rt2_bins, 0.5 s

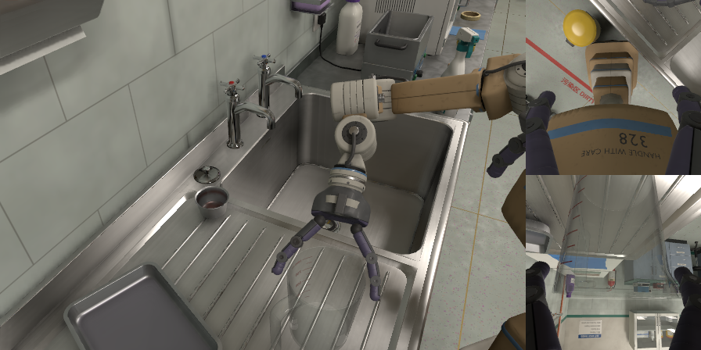R 471 -155 1019, 46 63 -63, -80 60 0, 126, tips 0 -79 144, 0 76 145. L 283 -25 1237, 0 0 -100, 0 -100 0, 126, tips 0 75 146, 0 -74 147. Camera 689 201 1560, -24 -74 -63, -95 31 -1

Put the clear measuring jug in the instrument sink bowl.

0 131 132 124 128 128 128 0 128 125 127 128 137 125 128 128 128 128 128 128 0 128 128 128 128 128 128
